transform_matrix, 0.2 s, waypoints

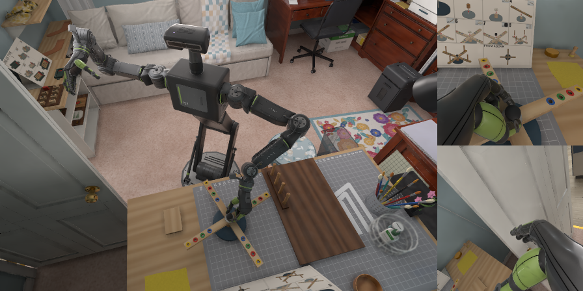R 368 -337 1387, 41 77 -49, 84 -52 -13, 96, tips 15 -12 123, 21 106 124, 4 106 125, -13 107 122, -28 104 102. L 515 371 974, 49 -46 -74, -69 -73 0, 12, tips 15 -28 124, 18 -65 125, 6 -45 63, -11 -43 56, -22 -42 51. Base. Camera 854 493 1970, -54 -26 -80, -39 92 -3
right matrix: 0.352 0.843 0.406 0.368 0.360 -0.522 0.773 -0.337 0.864 -0.126 -0.488 1.387; gripper: 0.096; thumb: 0.015 -0.012 0.123; index: 0.021 0.106 0.124; middle: 0.004 0.106 0.125; ring: -0.013 0.107 0.122; little: -0.028 0.104 0.102
left matrix: 0.539 -0.685 0.490 0.515 -0.510 -0.729 -0.457 0.371 0.670 -0.004 -0.742 0.974; gripper: 0.012; thumb: 0.015 -0.028 0.124; index: 0.018 -0.065 0.125; middle: 0.006 -0.045 0.063; ring: -0.011 -0.043 0.056; little: -0.022 -0.042 0.051
base: 0.000 0.000 0.000

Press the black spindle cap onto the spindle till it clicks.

right matrix: 0.354 0.843 0.405 0.369 0.361 -0.522 0.772 -0.337 0.863 -0.127 -0.489 1.387
left matrix: 0.542 -0.685 0.488 0.516 -0.516 -0.729 -0.450 0.370 0.664 -0.008 -0.748 0.967; gripper: 0.000; thumb: 0.018 -0.062 0.110; index: 0.021 -0.036 0.112; little: -0.022 -0.042 0.052
